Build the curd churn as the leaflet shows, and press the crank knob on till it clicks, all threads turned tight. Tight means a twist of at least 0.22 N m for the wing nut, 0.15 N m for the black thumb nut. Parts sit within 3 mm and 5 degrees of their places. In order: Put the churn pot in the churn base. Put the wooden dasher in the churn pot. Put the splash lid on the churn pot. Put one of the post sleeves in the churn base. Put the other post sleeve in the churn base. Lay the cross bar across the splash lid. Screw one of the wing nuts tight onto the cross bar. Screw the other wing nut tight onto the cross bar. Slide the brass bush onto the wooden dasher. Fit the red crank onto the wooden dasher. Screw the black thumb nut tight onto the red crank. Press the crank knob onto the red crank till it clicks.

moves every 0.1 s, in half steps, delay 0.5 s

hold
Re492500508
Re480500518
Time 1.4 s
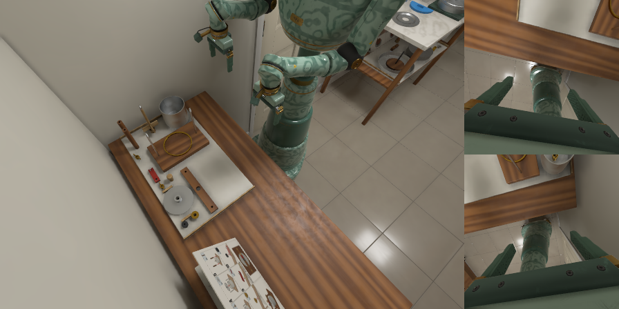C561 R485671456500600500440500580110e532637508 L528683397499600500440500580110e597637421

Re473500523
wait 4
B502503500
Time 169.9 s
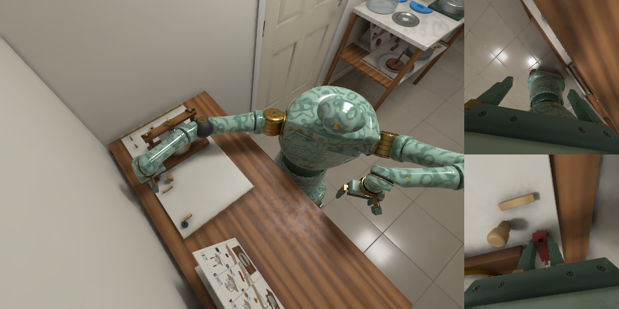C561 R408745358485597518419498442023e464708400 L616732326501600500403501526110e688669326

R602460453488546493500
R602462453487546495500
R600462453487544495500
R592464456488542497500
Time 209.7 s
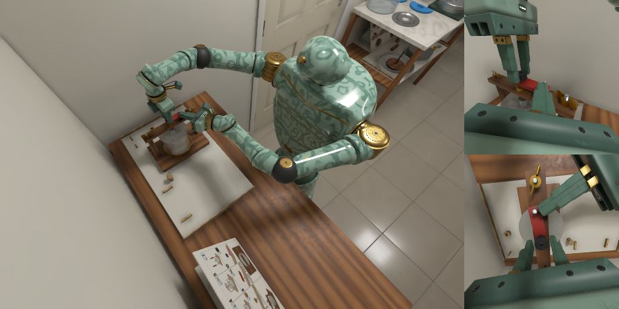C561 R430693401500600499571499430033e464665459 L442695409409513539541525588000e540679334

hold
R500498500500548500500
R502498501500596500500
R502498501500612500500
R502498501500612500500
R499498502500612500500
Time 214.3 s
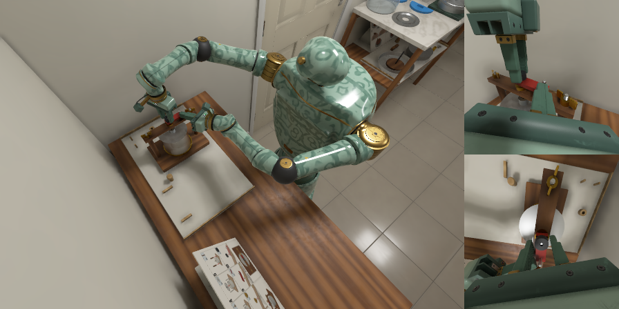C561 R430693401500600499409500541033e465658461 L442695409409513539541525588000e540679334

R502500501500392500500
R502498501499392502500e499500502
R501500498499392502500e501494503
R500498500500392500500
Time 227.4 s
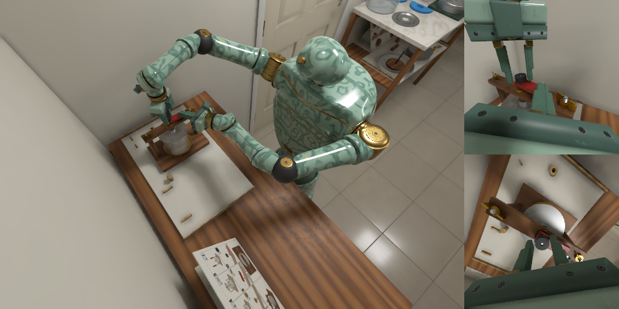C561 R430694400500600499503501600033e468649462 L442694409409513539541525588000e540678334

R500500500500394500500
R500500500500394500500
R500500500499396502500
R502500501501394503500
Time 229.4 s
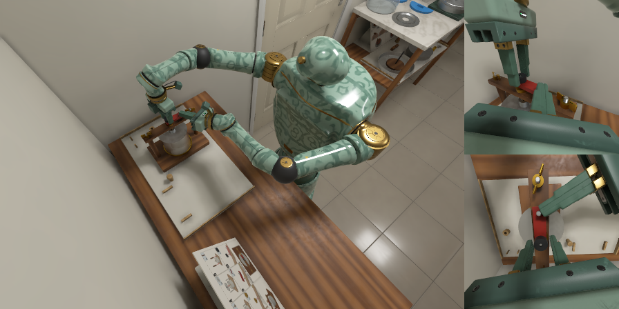C561 R430694401500600499580500441033e464665459 L442694409409513539541525588000e540678334

hold
hold
R500498500500534500500
R500498500500566500500
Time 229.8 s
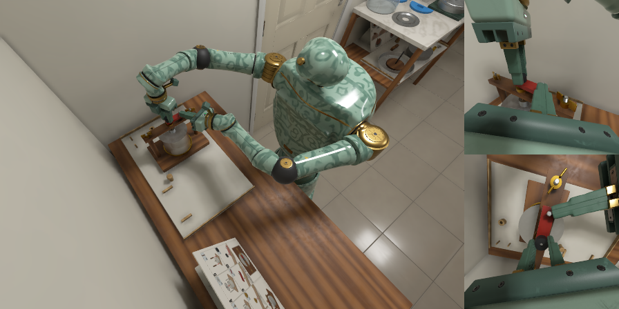C561 R430694400499600499590500456024e464665459 L442694409409513539541525588000e540678334

R502500501500576500500
R502498501500576500500
R500498500501568498500
R500498500501558498500
R502498501500554500500
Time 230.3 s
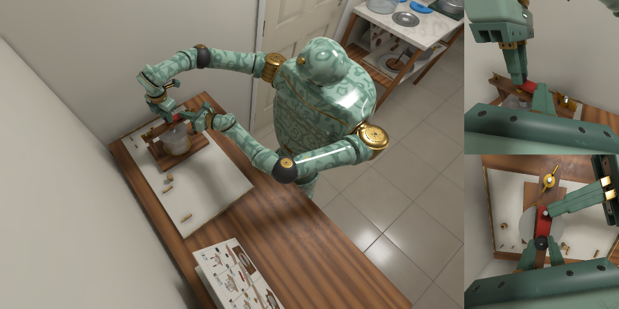C561 R430694400499600499581500441024e464665460 L442694409409513539541525588000e540678334

R502498501500554500500
R500498500500554500500
R501498498501554498500
R503498499501554498500
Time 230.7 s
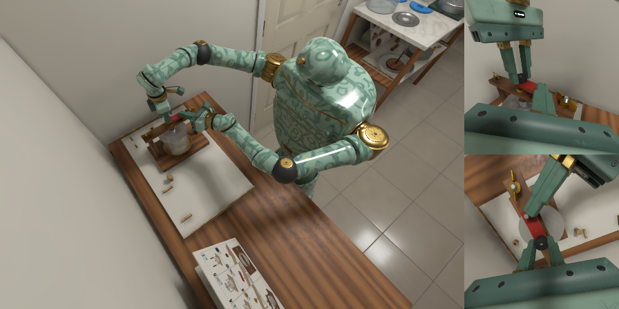C561 R430694400500600499539499408024e464661461 L442694409409513539541525588000e540678334

R502498501500552500500 L499500502
R502498501500552500500
R500498500501554498500
R500498500501554498500
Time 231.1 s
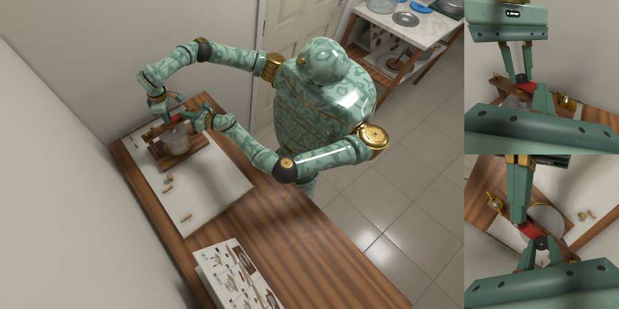C561 R430694401500600499498499400024e465658461 L442694409409513539541525588000e540678334

R502498501500552500500
R502498501500554500500
R502498501501554498500
R503498499501554498500
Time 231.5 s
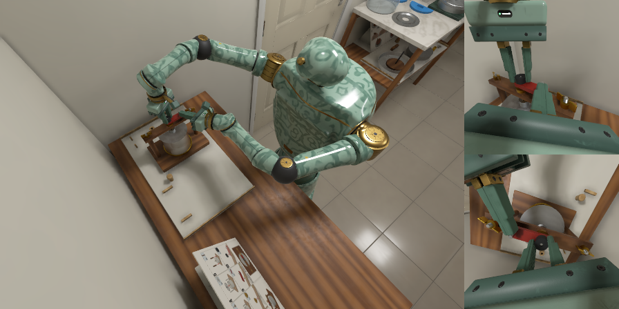C561 R430694401499600499458498409024e466656462 L442694409409513539541525588000e540678334

R503498499501554498500e507480499
R502498501501552498500
R502498501501552498500
R502498501501554498500
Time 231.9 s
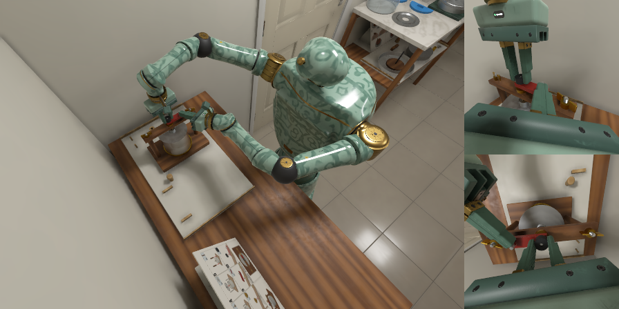C561 R430694401499600498428498430024e467653462 L442693409409513539541525588000e540678334

R501498498501554498500 L500500500
R501498498501554498500
R502498501501554498500
R502498501500554500500
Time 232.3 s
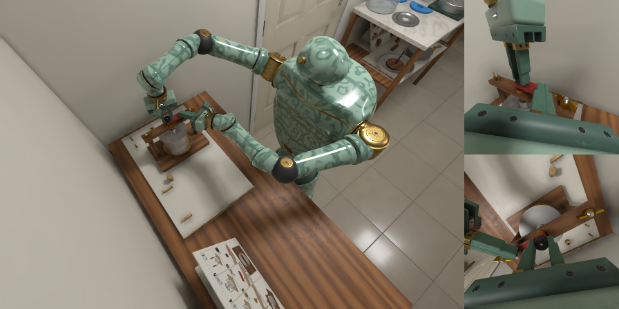C561 R430694401499600498405499470024e468650462 L442693409409513539541525588000e540678334

R502498501500554500500
R500498500501552498500e502496496 L502500501
R500498500501552498500
R502498501500554500500e500500500
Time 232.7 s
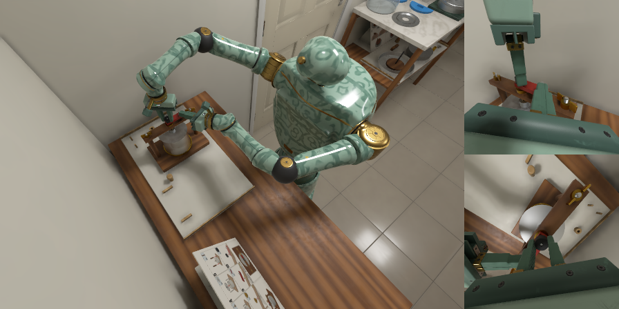C561 R430694400499600499401499511024e469647461 L442693409409513539541525588000e540678334

R502498501500554500500
R500498500500554500500e501498498
R501498498500554500500e498504499
R500498500500552500500
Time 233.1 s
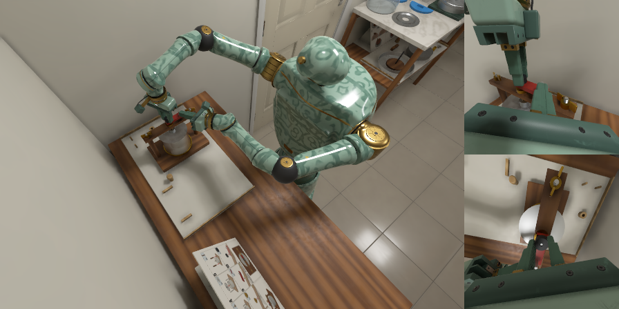C561 R430694400500600499414500550024e469645461 L442693409409513539541525588000e540678334

R500498500498552499500e500498500
R502498501500554500500e499502502
R503498499500554500500
R500498500500554500500e500502500 L500500500
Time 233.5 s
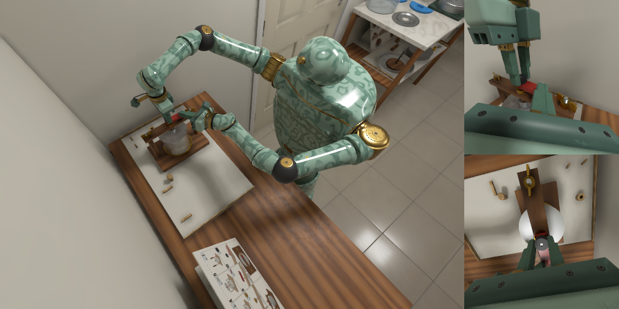C561 R430694401499600499442500581024e470645461 L442693409409513539541525588000e540677334

R500498500501554498500
R500498500501554498500
R502498501500552500500e499502502
R502498501500554500500
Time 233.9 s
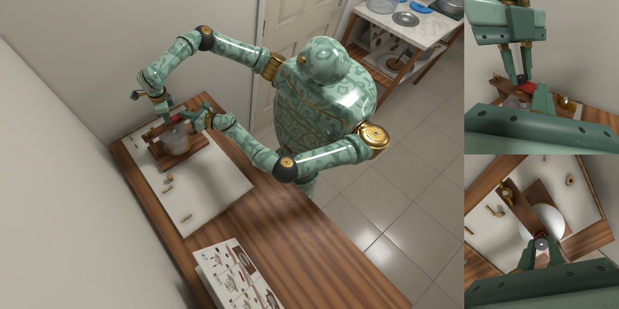C561 R430694401499600499474501597024e469645461 L442693409409513539541525588000e540677334

R502498501500554500500e498502499
R502498501500554500500
R500498500501550498500
R500498500501530498500
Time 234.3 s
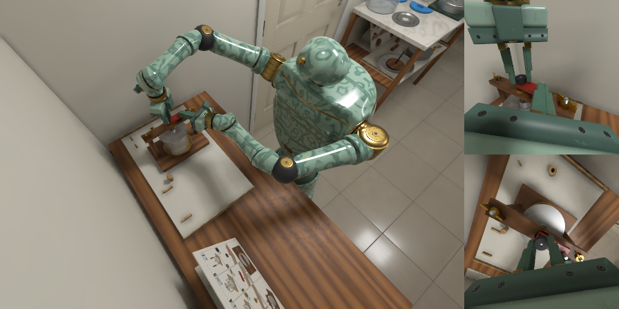C561 R430694400499600499520501598024e470644461 L442693409409513539541525588000e540677334

R502498501500510500500
hold
L499500502
hold
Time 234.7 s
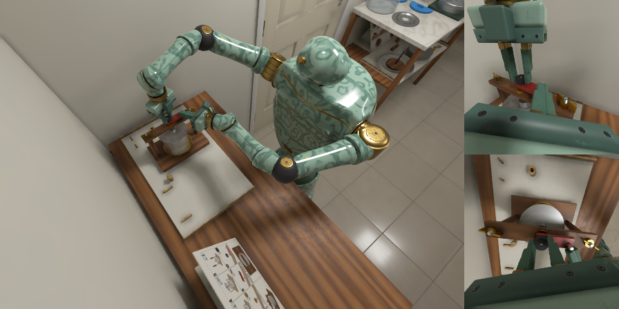C561 R430694401499600498554502584024e470645462 L442693409409513539541525588000e540677334

hold
R503498499501500498510
R503498499501500498509
hold
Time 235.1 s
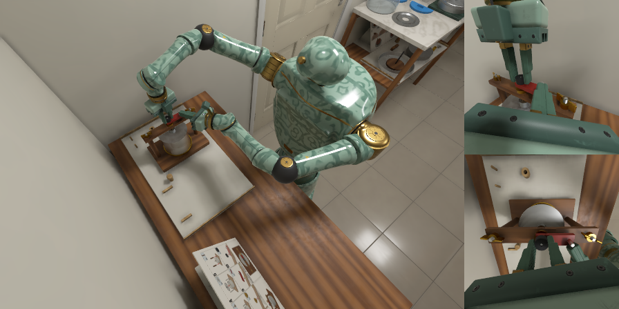C561 R430694401499600498565502576024e470644462 L442693409409513539541525588000e540677334

hold
hold
R499500502500492500500
R500500500500478500500
R500498500499444502500
